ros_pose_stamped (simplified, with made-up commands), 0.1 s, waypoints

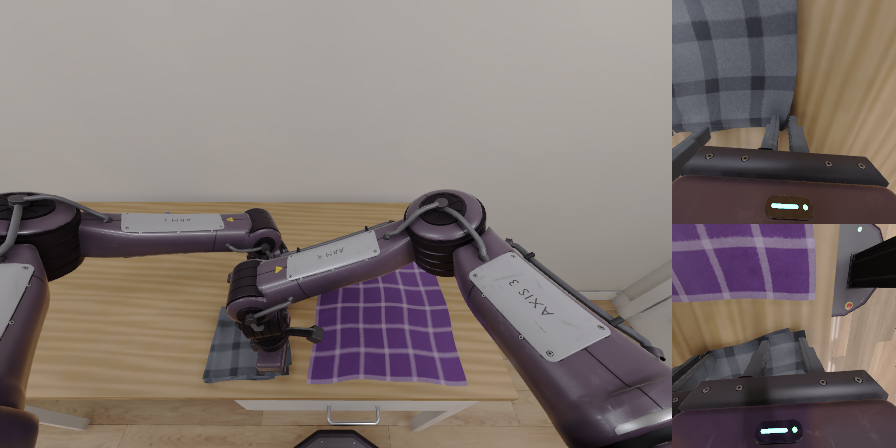R 330 124 853, 0 0 -100, -100 -1 0, 41. L 462 146 841, 0 0 -100, 100 1 0, 12. Base. Head 0 45. Camera 138 2 1478, 70 0 -71, 0 -100 0
right_pose: {position: {x: 0.3298, y: 0.1244, z: 0.8530}, orientation: {x: 0.709, y: -0.705, z: 0.000, w: 0.001}}
right_gripper: {position: 0.0412}
left_pose: {position: {x: 0.4625, y: 0.1464, z: 0.8410}, orientation: {x: 0.704, y: 0.710, z: -0.001, w: 0.000}}
left_gripper: {position: 0.0125}
base: {forward: 0.0000, left: 0.0000, turn_left: 0.000}
head: {pan: -0.002, tilt: 0.786}

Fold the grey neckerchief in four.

right_pose: {position: {x: 0.3300, y: 0.1239, z: 0.8535}, orientation: {x: 0.710, y: -0.705, z: 0.000, w: -0.001}}
left_pose: {position: {x: 0.4624, y: 0.1469, z: 0.8414}, orientation: {x: 0.710, y: 0.704, z: -0.001, w: 0.000}}
left_gripper: {position: 0.0108}
base: {forward: 0.0000, left: -0.0001, turn_left: 0.000}
head: {pan: -0.001, tilt: 0.786}
